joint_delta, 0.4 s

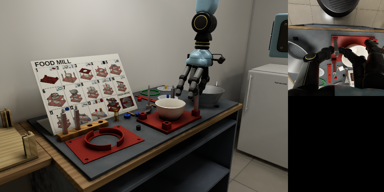R joints 35 41 6 138 -24 3 -79, 420 -183 143, 1 6 -100, 29 96 6, 7, tips 0 -16 175, 30 95 176, 0 15 178, -30 95 176. Torso joints 687. Base. Camera 175 722 393, 47 -83 -29, -87 -50 0

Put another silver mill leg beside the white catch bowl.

R491514490497499487502493t500520491i500500500m500469484r500501499 B500500500
